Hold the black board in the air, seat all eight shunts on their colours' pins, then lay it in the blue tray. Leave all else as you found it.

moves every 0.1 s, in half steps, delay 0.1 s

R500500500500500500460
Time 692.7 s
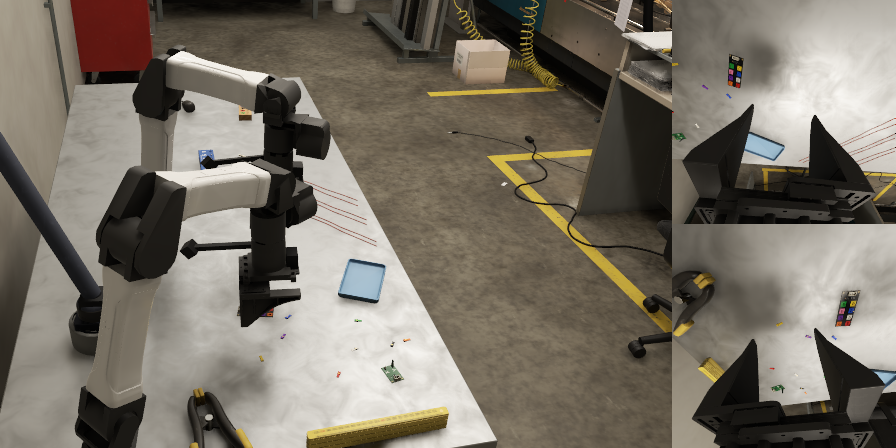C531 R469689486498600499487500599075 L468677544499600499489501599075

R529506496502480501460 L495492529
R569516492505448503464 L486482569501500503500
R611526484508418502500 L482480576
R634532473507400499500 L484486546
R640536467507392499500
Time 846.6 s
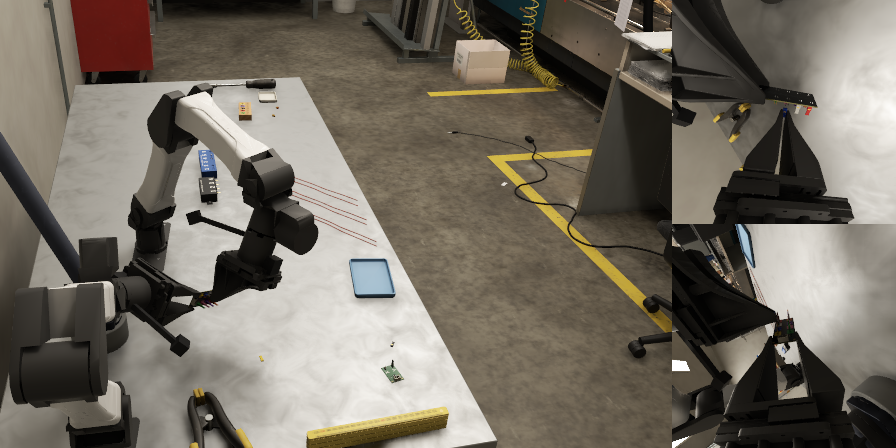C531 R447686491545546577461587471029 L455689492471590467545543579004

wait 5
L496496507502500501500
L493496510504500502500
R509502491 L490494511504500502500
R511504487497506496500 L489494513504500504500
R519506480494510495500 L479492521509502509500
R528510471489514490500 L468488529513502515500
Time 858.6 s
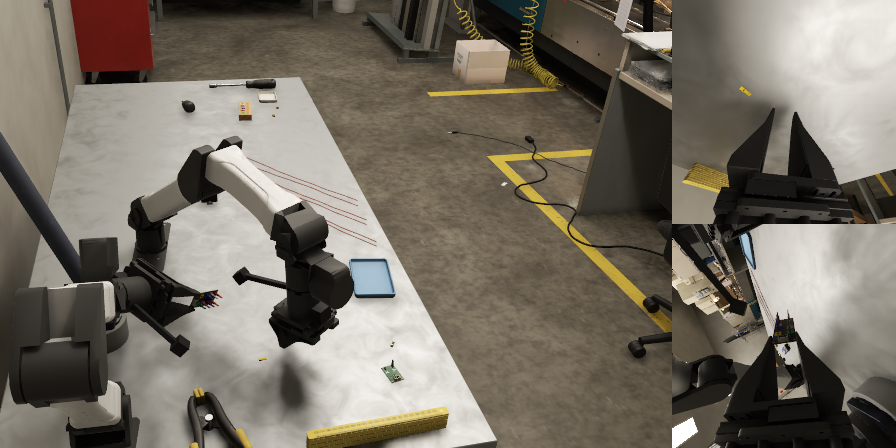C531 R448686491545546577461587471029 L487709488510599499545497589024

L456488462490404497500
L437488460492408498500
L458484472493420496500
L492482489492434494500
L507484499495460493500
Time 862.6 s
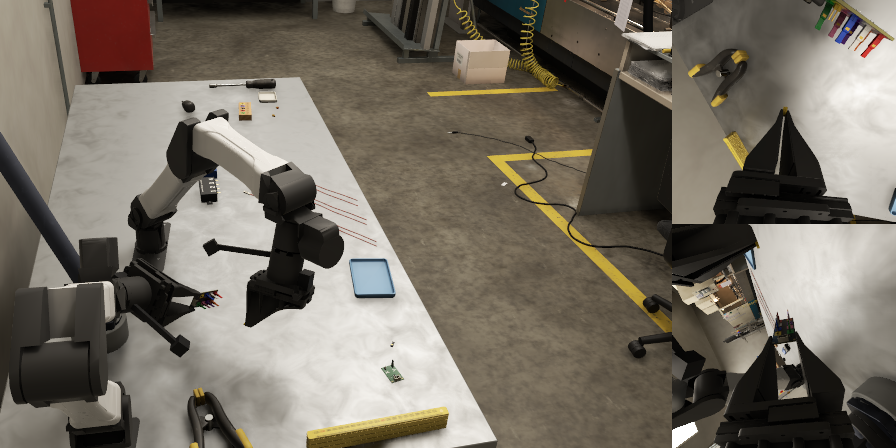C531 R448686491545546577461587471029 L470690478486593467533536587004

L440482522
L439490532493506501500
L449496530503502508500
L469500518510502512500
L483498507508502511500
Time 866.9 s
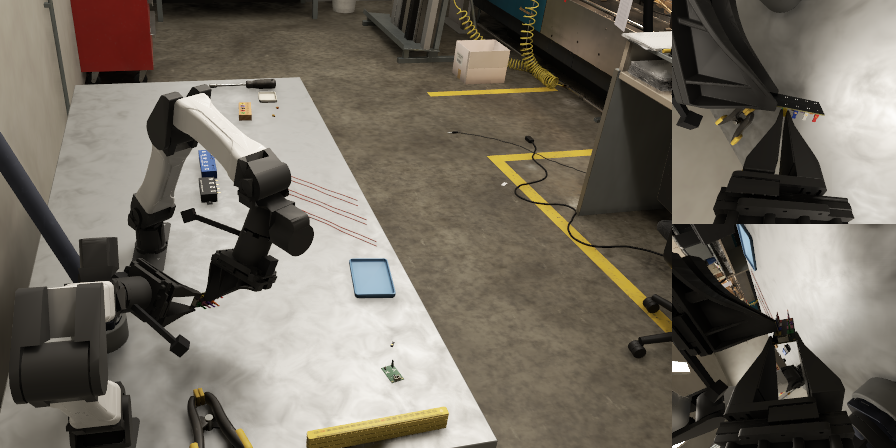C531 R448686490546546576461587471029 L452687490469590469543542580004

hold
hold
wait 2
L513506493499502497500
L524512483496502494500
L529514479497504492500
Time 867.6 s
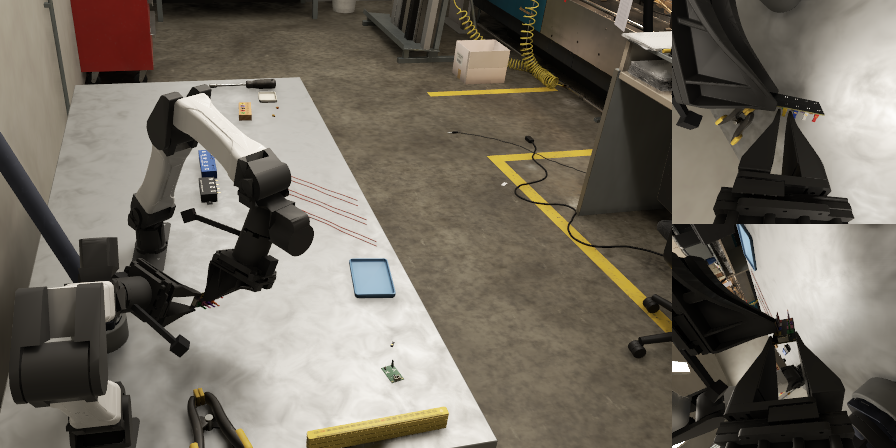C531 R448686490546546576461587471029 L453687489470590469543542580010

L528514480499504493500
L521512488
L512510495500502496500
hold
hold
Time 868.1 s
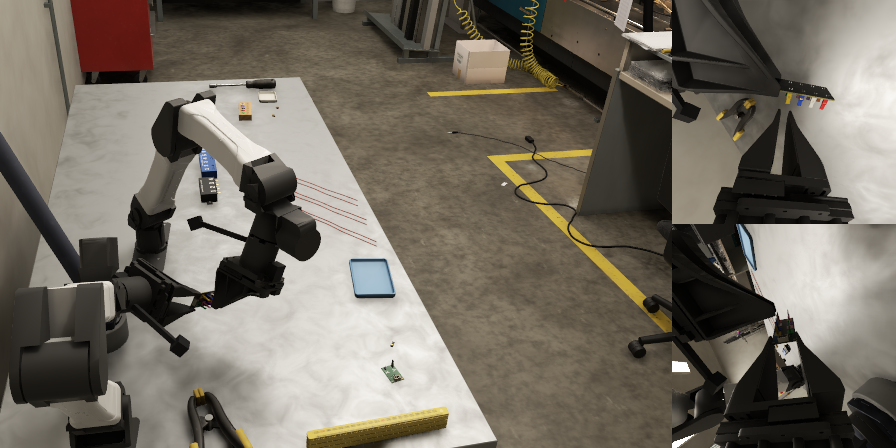C531 R448686490546546576461587471029 L456689486472590468546542578010

hold
L507506499501502498490
hold
L505506498
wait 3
R499498502502500501500 L496500503501500503500
R500496504504500500500 L487494507502500505500
R502494505 L483492507501500507500
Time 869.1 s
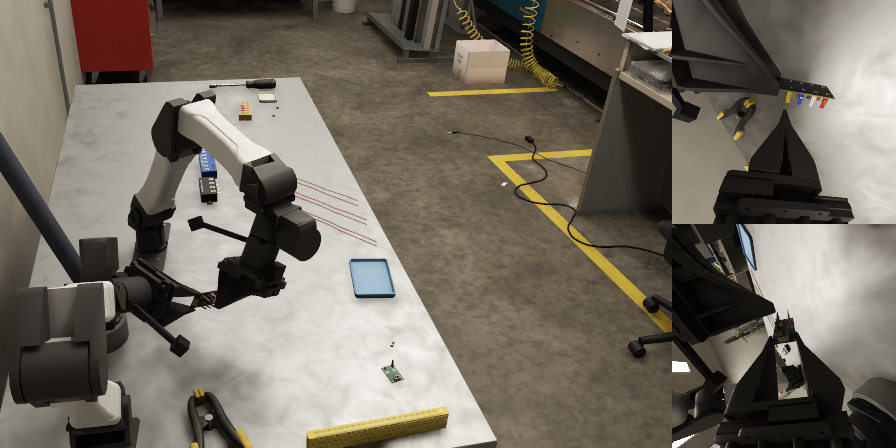C531 R448686491546546576461587471029 L456688486472590467546542578000

L487492509501500507500
L487494507502500505500
L488494505
hold
hold
hold
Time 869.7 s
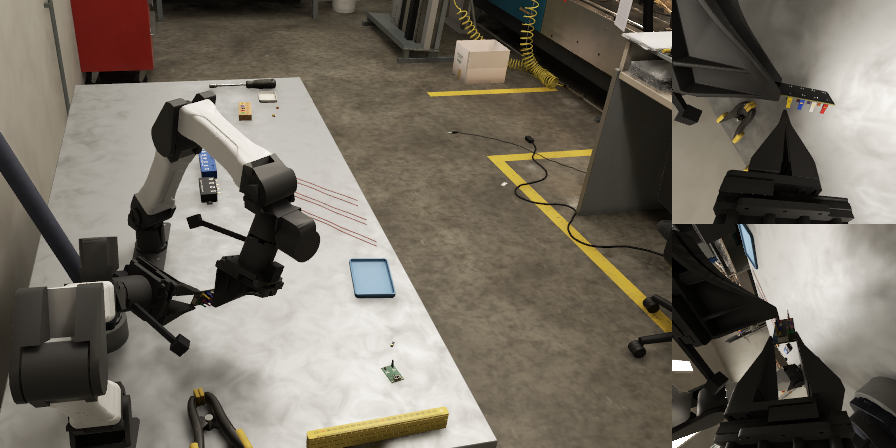C531 R448686491546545577461588473029 L455688487470590468545543579000

hold
hold
R500504500502504505500 L494496508502500501500
R499508497504506509500 L496496509502502501500
L494496508
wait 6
R503502499500500500500 L497496505501502498500
R503500499499498497500 L498496504
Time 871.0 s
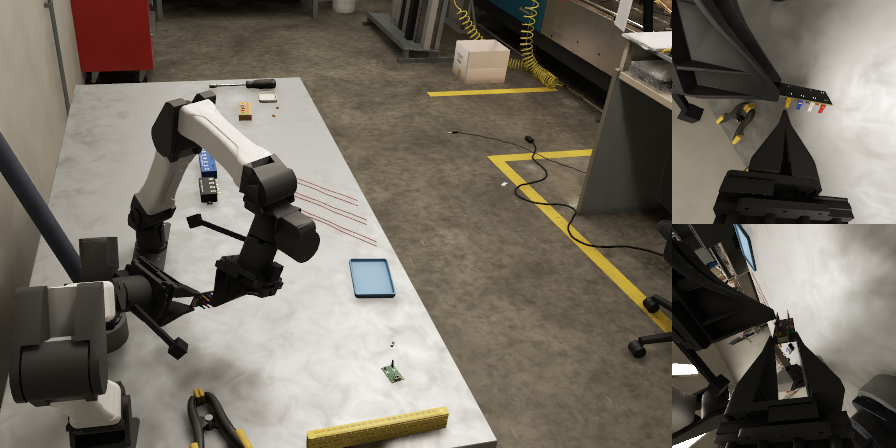C531 R448686491546545577457587475029 L454688487469590469545543578000

hold
R501502498498500499500 L500496504499502497500
R501502498
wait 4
L496494507502500501500
L493494510504500502500
R502502496500502500500 L489492508504502502500
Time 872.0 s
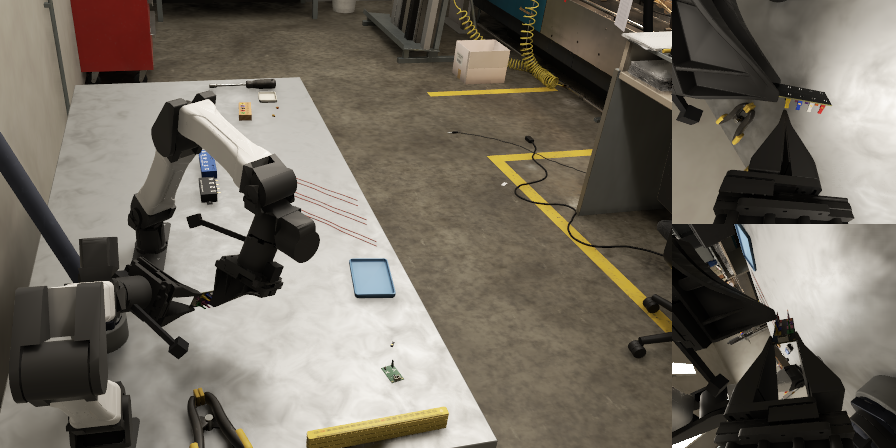C531 R448686491546545577458587474029 L454688488469590470545542579000

R505504494 L490492511503500504500
R513508487496508498500 L483490516505500507500
R519512476492510494500 L469486522510502512500
R528516467488516492500 L456482534515502519500
R535520457484520487500 L445478544520502523500
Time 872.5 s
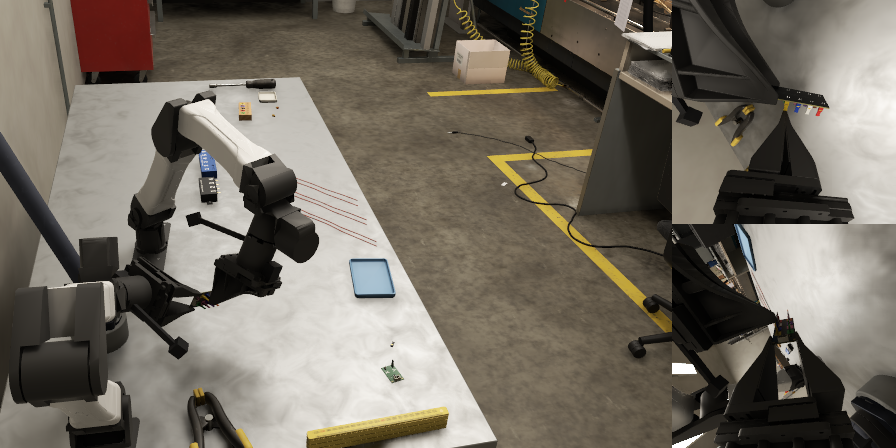C531 R448686491546545577458587474029 L453688488467590471545542579000

R540522451482522487500 L437474549522502527500
R545524446480524486500 L431472553525502530500
R543524445479524485500 L431472553
R541522449480524486500 L434472552
R530518462485518490500 L450478542520502523500
R521512477492510494500 L467484530513500513500
R511506487495506497500 L480490521507500508500
R504502496498502499500 L491494513505500503500
R504502496498502499500 L491492509504500502500
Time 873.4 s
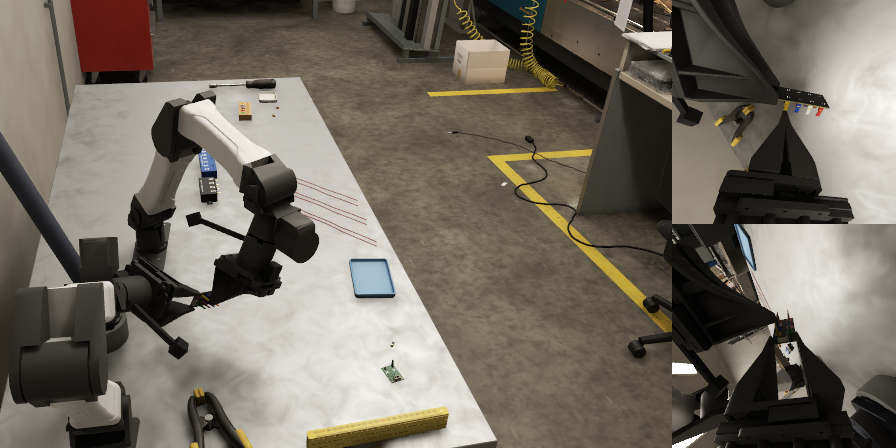C531 R448686491546545577458587474029 L453688488467590471544542579000

R504502496 L493492510
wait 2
L515502492502500501500
L539514479
L558528491503500499500
L563538518506500501500
L546530525
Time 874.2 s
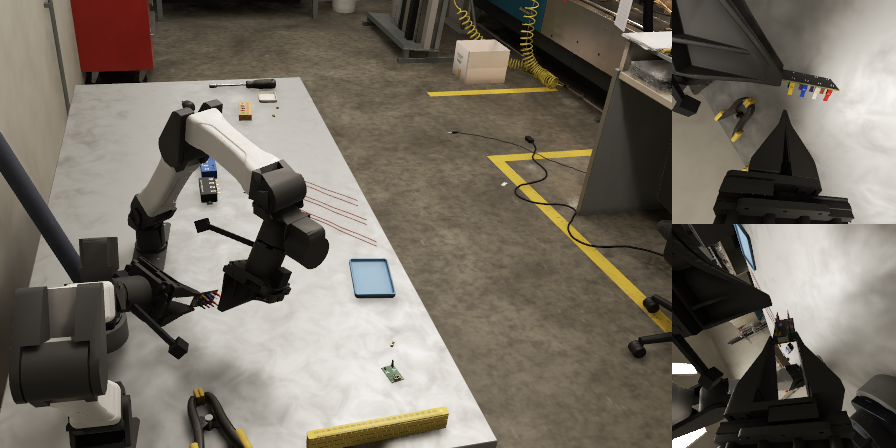C531 R448686491546545577458587474029 L461691486468590470545542579000

hold
L505508507
hold
hold
L508484502494494499540
L516462499486488497540
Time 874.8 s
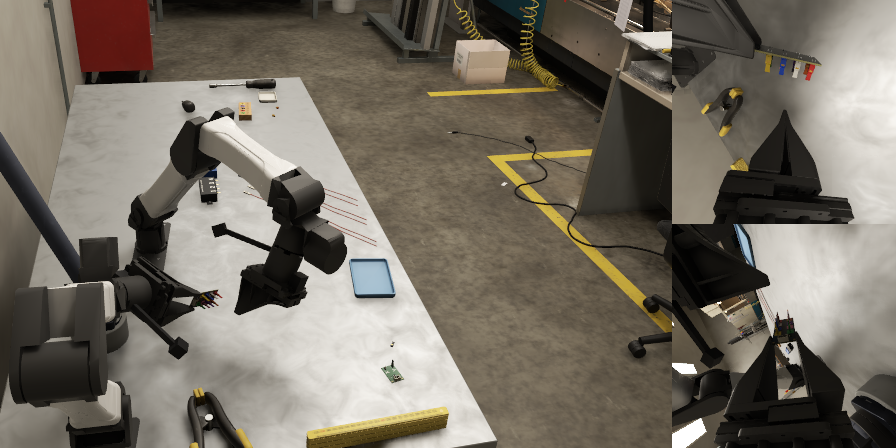C531 R448686491546545577458587474029 L465693488468590471544541580000

L522446500482486496540
L528438503480484495523
L532434503479484494500
R506498496502504501500 L536432500479482494500
R516478499518520513500 L538430501477482493500
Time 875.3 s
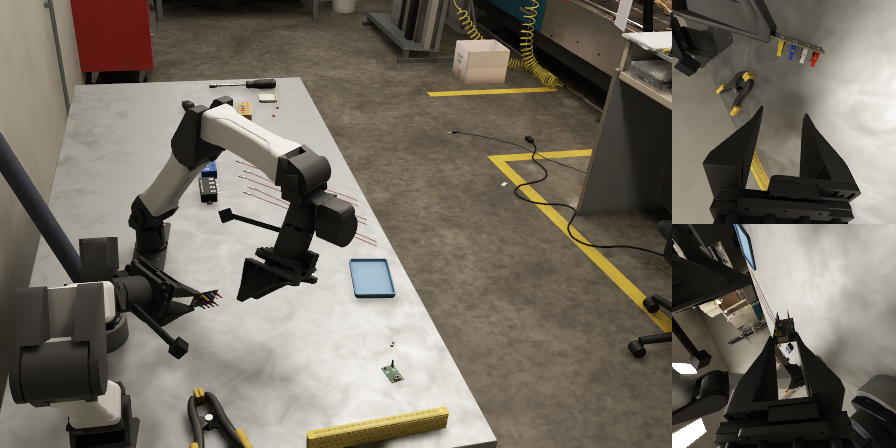C531 R448686491546545577458587474029 L470684489473586458535550579052

R526456502538538530500 L537430503477482493500
R536438504555548541500 L538428505476482495500
R543432504565550548500 L539426506476482495500
R546436503570548553500 L541422507476482495500
R544438502573546555500 L538420508474482494500
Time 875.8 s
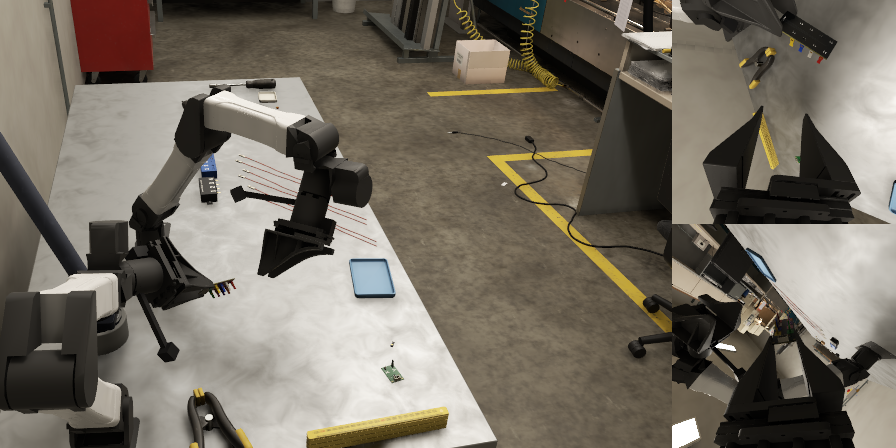C531 R455678491558534574432571521029 L479672491481579442525561575052

R547436501578544555500 L536420509476482495500
R553432497585546554500 L538424510476484495500
R556428495592548553500 L543434508478484496500
R557428493597548553500 L544450506479484501500
R561434486599548547500 L545460500481484502500
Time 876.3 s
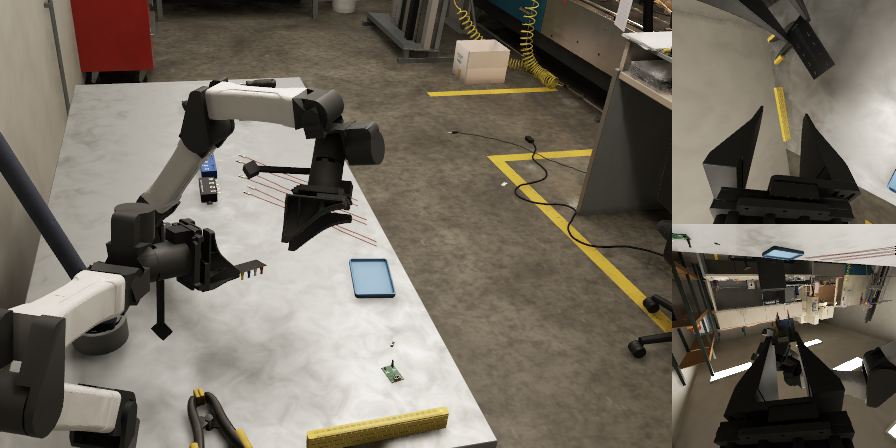C531 R468666488577517562438494578029 L489656493493567426516574565052

R563442480598548542500 L544464493479486501500
R563450482598544538500 L538454496478488496500
R561462486597540535500 L532442503478488491500
R560468487597536530500 L529434510480488490500
R555466487597532526500 L521428515480490490500
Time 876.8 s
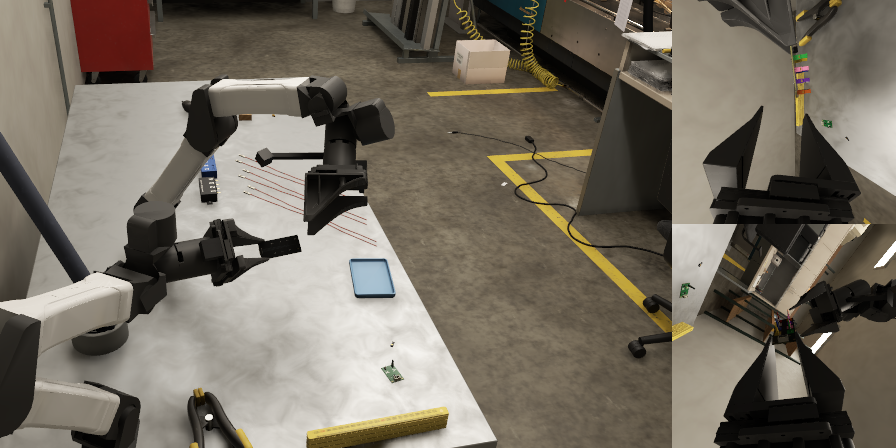C531 R481654486591503542475425561029 L497648492501556417511582556052

R553464484595530521500 L519424516480490490500
R551462483589526513500 L517426515480490490500
R548456484586524507500 L515430514483492489500
R543452486581520504500 L513436513483494489500
R538458487571516502500 L511442510485494490500
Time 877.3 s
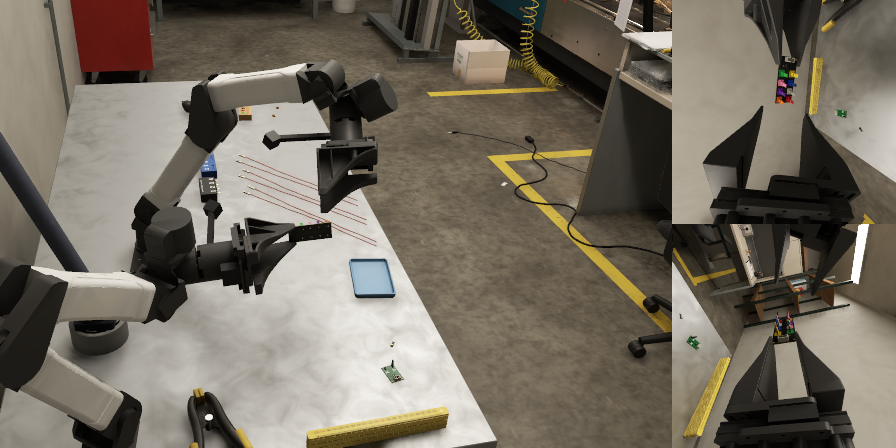C531 R493644483598491519493401492029 L502637496509546412509588547052

R532460489562514497500 L510454507487494494500
R522468491542510496500 L507468504490494497500
L506486496492496498500
L506512474496496503500
L510532453500498504500
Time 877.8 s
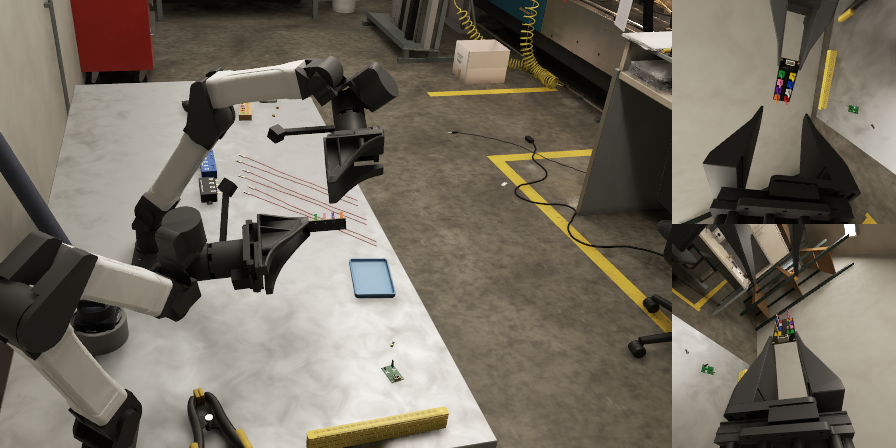C531 R498640482599487509492408461029 L505634495513540409508591541052

L505530445
L503522445
L504522464502500501500
L504520482
hold
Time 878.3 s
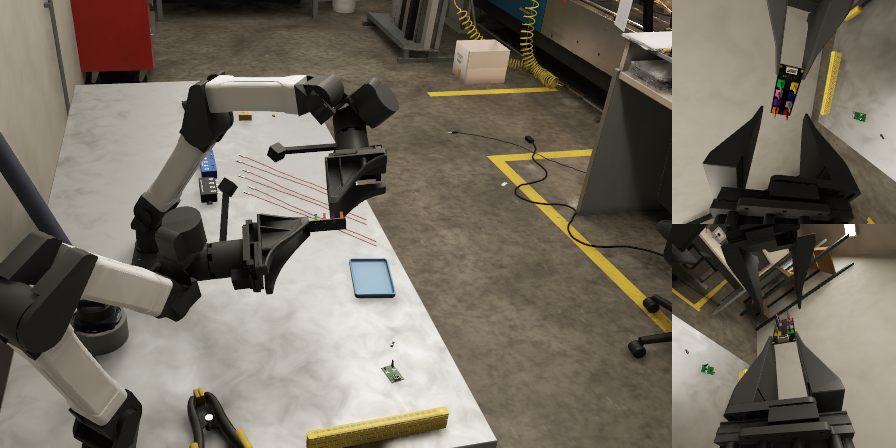C531 R498640482599487509492408462029 L506637485514540409508591541052

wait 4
R500490500504500497500 L498514486498504504500
R496492503503498499500 L490512475494508504500
L494516472494506504500
L501520476498502504500
L506512479500500500500
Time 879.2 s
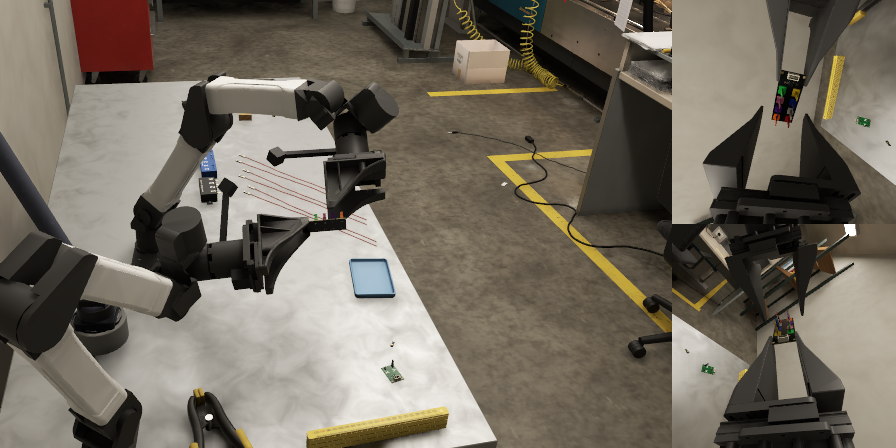C531 R497641483599488510492408462029 L505638482511538408509592538052

L509508478
hold
L511506487
hold
hold
